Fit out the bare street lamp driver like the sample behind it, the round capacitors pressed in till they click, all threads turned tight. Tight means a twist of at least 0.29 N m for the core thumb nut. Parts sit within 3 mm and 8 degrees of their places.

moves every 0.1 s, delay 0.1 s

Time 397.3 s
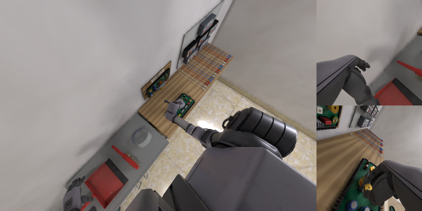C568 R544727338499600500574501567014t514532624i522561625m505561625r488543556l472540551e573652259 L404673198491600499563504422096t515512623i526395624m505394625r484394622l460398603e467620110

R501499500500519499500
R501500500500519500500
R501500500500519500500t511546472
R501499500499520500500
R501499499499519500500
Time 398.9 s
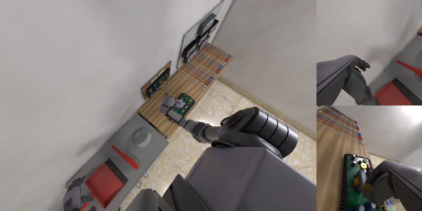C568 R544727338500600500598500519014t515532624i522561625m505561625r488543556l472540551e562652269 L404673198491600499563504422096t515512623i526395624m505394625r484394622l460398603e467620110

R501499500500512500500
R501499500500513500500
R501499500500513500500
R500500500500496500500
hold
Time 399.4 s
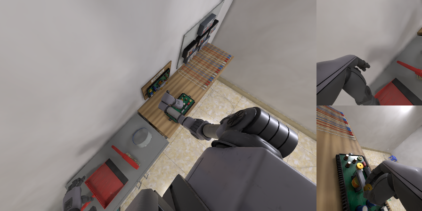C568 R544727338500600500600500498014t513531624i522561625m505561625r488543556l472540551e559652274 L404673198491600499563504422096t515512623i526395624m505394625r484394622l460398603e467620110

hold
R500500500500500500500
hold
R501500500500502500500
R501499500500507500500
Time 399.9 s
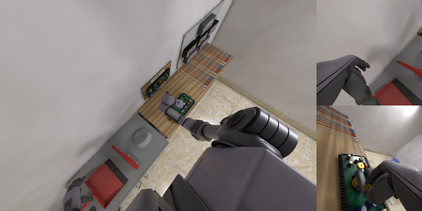C568 R544727338500600500600500506014t515532624i522561625m505561625r488543556l472540551e560652272 L404673198491600499563504422096t515512623i526395624m505394625r484394622l460398603e467620110

R501499500500511500500
R501499500500513500500
R501499500499512500500
R501499500499508500500
R501499500500505500500t513547472
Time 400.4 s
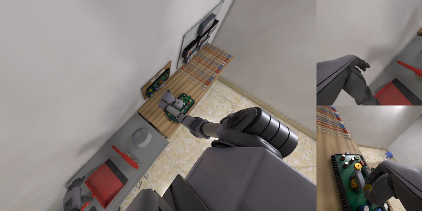C568 R544727338500600500599500489015t512531624i522561625m505561625r488543556l472540551e558651275 L404673198491600499563504422096t515512623i526395624m505394625r484394622l460398603e467620110

R501499500500505500500
R501499500500505500500
R501499500500505500500t514548471m500477487
R501499501500506500500
R501499501500509500500
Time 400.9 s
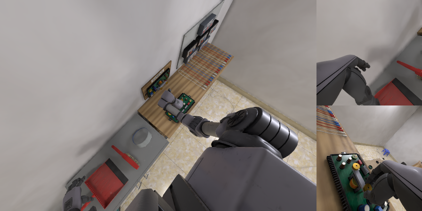C568 R544727338500600500598500481014t513531624i522561625m505560624r488543556l472540551e558651277 L404673198491600499563504422096t515512623i526395624m505394625r484394622l460398603e467620110

R501499501500510500500
R501499501500508500500
R501499501500506500500
R501500501500498500500
hold
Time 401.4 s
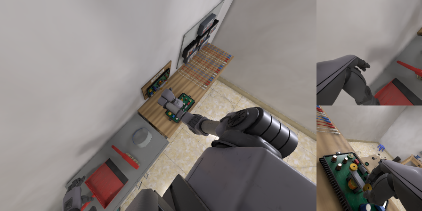C568 R544727338500600500595500470014t513531624i522561625m505560624r488543556l472540551e557650280 L404673198491600499563504422096t515512623i526395624m505394625r484394622l460398603e467620110

hold
hold
hold
R501499502500505500500
R501499502501510500500
R502499503501513500500
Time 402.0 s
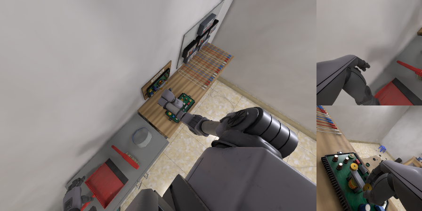C569 R544727338500600500596500471014t514531624i522561625m505559624r488543556l472540551e557650279 L404673198491600499563504422096t515512623i526395624m505394625r484394622l460398603e467620110

R501499502500512500500
R501499502500510500500
R501499502500507500500t515548471i498474487m500478488
R500500501500498500500
hold
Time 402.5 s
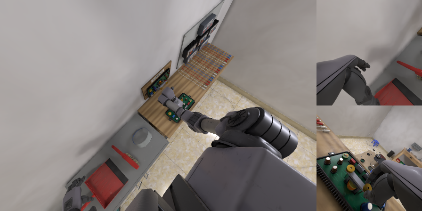C568 R544727338500600500590500455014t513531624i522561625m505559624r488543556l472540551e556649283 L404673198491600499563504422096t515512623i526395624m505394625r484394622l460398603e467620110

hold
R501500501
hold
R500500501500500500500
hold
hold
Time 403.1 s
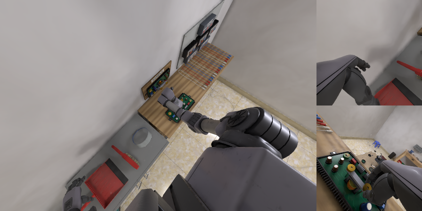C568 R544727338500600500592500460014t515531624i522561625m505559624r488543556l472540551e556650282 L404673198491600499563504422096t515512623i526395624m505394625r484394622l460398603e467620110

hold
Rt511539481i498479491m500484492
Rt504514496i499493498m500494498
Rt500499500i500501500m500501500
hold
Rt501500500i500501500
Rt501500500i500501500m500500499
Rt501498500i500503500m500502500
R500500500t502494499i501507500m500507500r500499503l500499502
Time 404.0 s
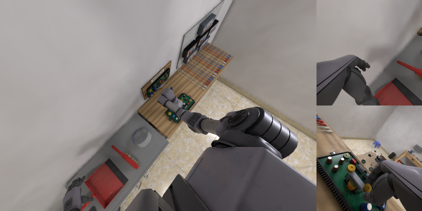C568 R544727338500600500591500460020t514528625i522564625m505561625r488543556l472540551e556650282 L404673198491600499563504422096t515512623i526395624m505394625r484394622l460398603e467620110

Rt502491499i501510500m500512500r500499505l500499504
Rt501495500i501507500m500510500r500499505l500499504
Rt500498500i500502500m500504500r500499505l500499505
Rt499501501r500499504l500499505
Rr500498504
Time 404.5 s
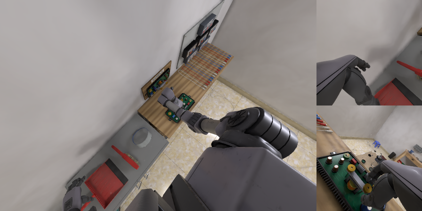C568 R544727338500600500591500459037t516521624i523573625m505573625r488542562l473539555e556650282 L404673198491600499563504422096t515512623i526395624m505394625r484394622l460398603e467620110

hold
Rt500501500r500499502l500500501
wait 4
R501499501
R502498503501501500500
R501498502501499500500
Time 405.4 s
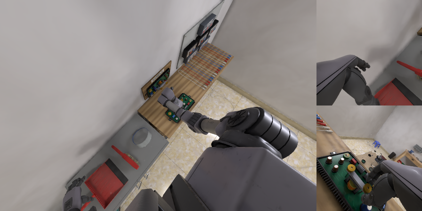C568 R544727338500600500591500459035t515522625i523572625m505572625r489540566l473538559e557650282 L404673198491600499563504422096t515512623i526395624m505394625r484394622l460398603e467620110

R500499501500495500500
R500496499500486500500
R500490500500475500500
R500487500500460500500
R499487500500448500500
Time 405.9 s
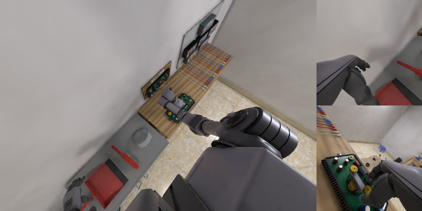C568 R544725339500600501596500472035t515522625i523572625m505572625r489540566l473538559e559651278 L404673198491600499563504422096t515512623i526395624m505394625r484394622l460398603e467620110

R500492500500442500500
R501497502501441500500
R503499504501441500500
R505500505501441500500
R506500507501441501500
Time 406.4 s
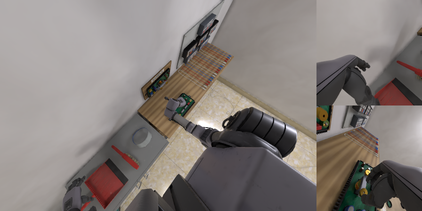C568 R545721340500600500571500570035t515522625i523572625m505572625r489540566l473538559e575652259 L404673198491600499563504422096t515512623i526395624m505394625r484394622l460398603e466620110

R507500508500440501500
R508500510500441501500
R509500510500442501500
R509499510501448501500
R508499509500455501500
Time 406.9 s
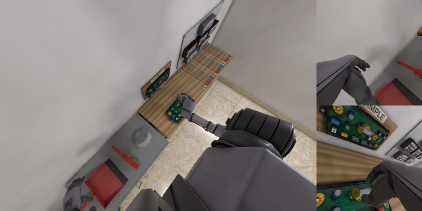C568 R548721344501600500473501596034t515522625i523572625m505572625r489540566l473538559e603642262 L404673198491600499563504422096t515512623i526395624m505394625r484394622l460398603e466620110

R507499508500459501500
R507499508500461501500
R507500508499463501500
R506500507499463500500
R506499507499462500500
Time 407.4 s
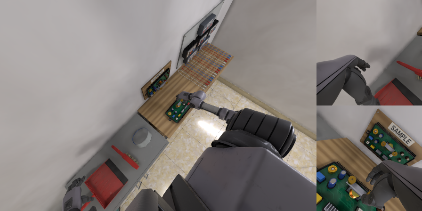C568 R552721347501600501414500552034t515522625i523572625m505572625r489540566l473538559e614630280 L404673198491600499563504422096t515512623i526395624m505394625r484394622l460398603e466620110

R506499506499461500500
R505498507499458501500
R505498507498452500500
R505499507498445500500
R503499505499442500500
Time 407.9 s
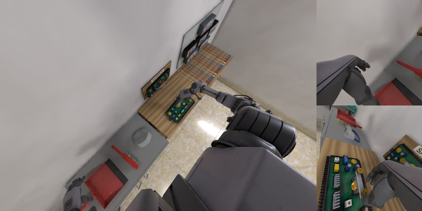C568 R556721351501600502402501479034t515522625i523572625m505572625r489540566l473538559e608627298 L404673198491600499563504422096t515512623i526395624m505394625r484394622l460398603e467620110

R502500503499441500500
R502505502499440499500
R500511501499441498500
R499513499499441498500
R499512499499444498500
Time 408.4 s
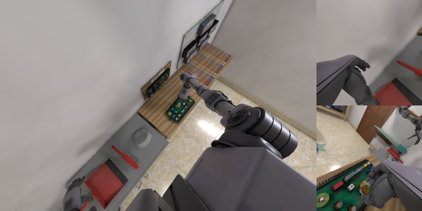C568 R557723353498600502470501405034t515522625i523572625m505572625r489540566l473538559e577635309 L404673198491600499563504422096t515512623i526395624m505394625r484394622l460398603e467620110

R499507500499463498500
R499502500
R500499500500498498500
hold
hold
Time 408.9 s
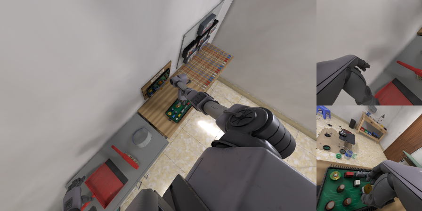C568 R557726353499600500523501403034t515522625i523572625m505572625r489540566l473538559e560637309 L404673198491600499563504422096t515512623i526395624m505394625r484394622l460398603e467620110

R500501499t500502500i500498500m500499501
R499501499500502500500t500505500i500495500m500496501
R499501499500504500500t500505500
R500500500500505500500t500505500i500495500m500494500
R500500500500507500500t500505500i500495500m500494500
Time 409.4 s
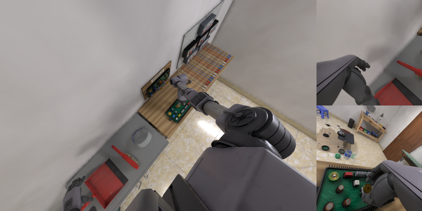C568 R557727352500600500520500402027t515526625i522568625m505569626r489540566l473538559e560637309 L404673198491600499563504422096t515512623i526395624m505394625r484394622l460398603e467620110

R500500500500510500500t500505500i500495500m500494500
R500500499500519500500t500500499i500495500m500494500
R500500499500529500500t500499500i500499500m500494500
R501500499500540500500t501507498i500498499m500498498
R500500500500548501500t502514497i500496499m500497498r500500497l500500498
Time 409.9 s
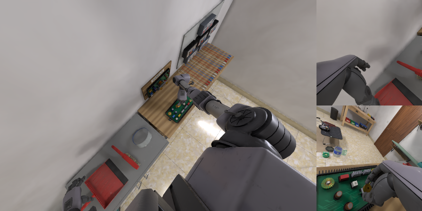C568 R557727352500600501492501400020t514527625i522563626m505561626r489540566l473538559e565636310 L404673198491600499563504422096t515512623i526395624m505394625r484394622l460398603e467620110

R501500500500552501500t503519495i499493498m500496497
R501500499500552501500r500500497l500500497
R500500498500553501500m500493497r500500497
R499500499500552502500r500500497l500500498
R499500499500552502500t505516496l500500498
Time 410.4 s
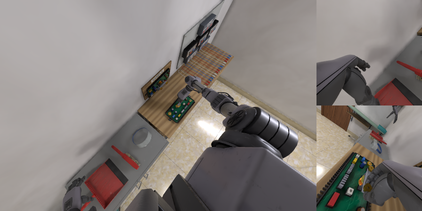C568 R556727352501600501417501444017t513530624i522562625m505562625r489540563l473538556e591634304 L404673198491600499563504422096t515512623i526395624m505394625r484394622l460398603e466620110

R499500499500550502500r500500497l500500498
R499499499500532501500
R499499499501513501500r500501497l500501498
hold
hold
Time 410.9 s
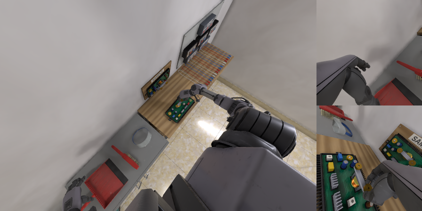C568 R556727352500600500400500506017t514530625i522562625m505562625r489540558l473538554e607630295 L404673198491600499563504422096t515512623i526395624m505394625r484394622l460398603e466620110

R499500500500508500500t505520493i499491497m500490496r500502499l500501499
R499500500500516500500t507535484i499483493m500483491r500501500
R499500499500519500500t509548471i498476488m500476486r500501500
R499500500500519500500t509548471m500475486r500501500
R499500501501519500500i498476489r500501499l500500499
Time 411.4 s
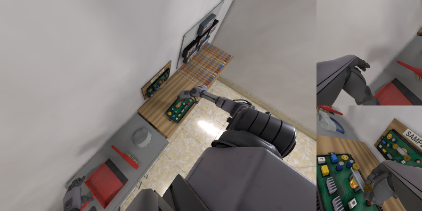C568 R556727352500600500403500524015t515532624i522561625m505562625r488542557l472540552e610630291 L404673198491600499563504422096t515512623i526395624m505394625r484394622l460398603e466620110

R499500501501520500500m500474486
R499500501501519500500
R499500501500519500500
R499500501500519500500
R500500501500520500500
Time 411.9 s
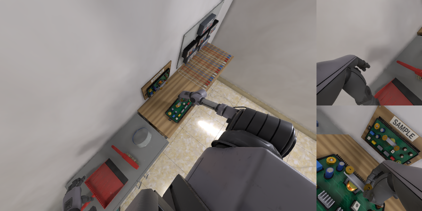C569 R556727352500600500417500555014t515532624i522560625m505562625r488543556l472540551e611632282 L404673198491600499563504422096t515512623i526395624m505394625r484394622l460398603e467620110

R500500501501520500500
R499500501501520500500
R499500501500519500500
R499499501500519501500
R500499501501520501500
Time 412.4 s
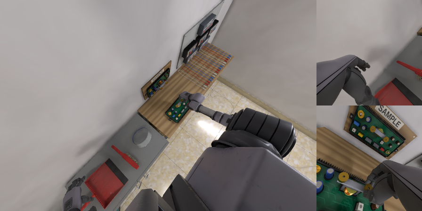C568 R556727352500600500441500581014t514532624i522560625m505562625r488543556l472540551e608637274 L404673198491600499563504422096t515512623i526395624m505394625r484394622l460398603e467620110

R500500501501520500500
R500500502500519500500
R500499501500519500500
R500499501500515500500
R500500501500510500500
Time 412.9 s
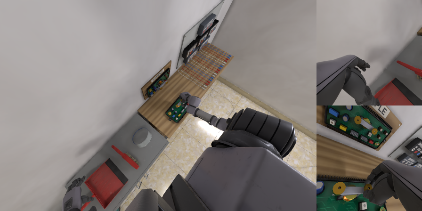C569 R556727352499600500468500595014t514532624i522560625m505562625r488543556l472540551e604641269 L404673198491600499563504422096t515512623i526395624m505394625r484394622l460398603e467620110

R500499501500507500500
R500499501500506500500
R500499501500506500500
R500499501500508500500
R500500501500512500500
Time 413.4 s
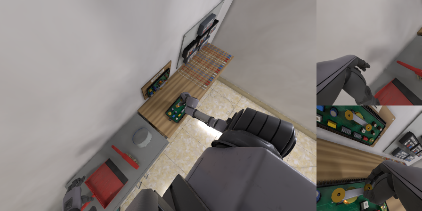C569 R556727352500600501485499599014t513532624i522560625m505562626r488543556l472540551e601642268 L404673198491600499563504422096t515512623i526395624m505394625r484394622l460398603e467620110

R501500501500516500500
R501499501500514500500
R501499501500510500500
R501499501500507499500
R501499501500506499500t513547471m500473484l500501500
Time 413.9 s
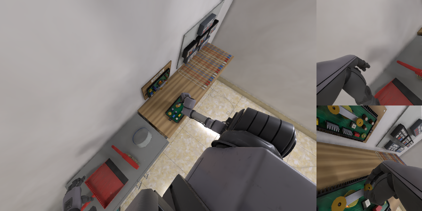C568 R556727352499600501507499600014t512532624i522560625m505563626r488543556l472540551e597644267 L404673198491600499563504422096t515512623i526395624m505394625r484394622l460398603e467620110

R501500501500507500500
R501499501500508500500
R500499501500512500500
R500500501500516500500
R500499501500514500500
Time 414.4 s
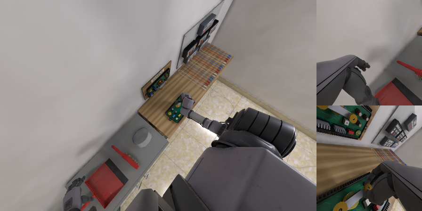C568 R556727352500600501521499598014t515532624i522560625m505562625r488543556l472541551e594646266 L404673198491600499563504422096t515512623i526395624m505394625r484394622l460398603e467620110

R500499500500510500500
R500499500500507500500
R500500500500506500500
R500500500500498500500
hold
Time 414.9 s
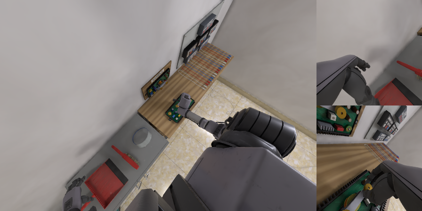C568 R556727352500600501538499593014t514532624i522560625m505562625r488543556l472541551e590647267 L404673198491600499563504422096t515512623i526395624m505394625r484394622l460398603e467620110

hold
hold
hold
R501499501500505500500
R501499502499510500500
